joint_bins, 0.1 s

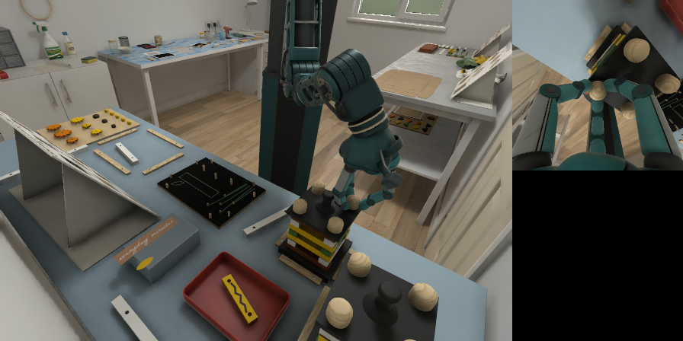R joints -18 18 98 32 -91 132, 467 186 150, 0 0 -100, -28 -96 0, 22, tips 0 -19 151, 17 10 152, -17 10 151. Torso joints 798. Base. Camera 900 75 501, -80 -17 -58, -23 97 3

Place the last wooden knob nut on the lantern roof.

128 128 128 128 128 128 13 128 128 128 128 128 128 128 128 128 128 128 128 128
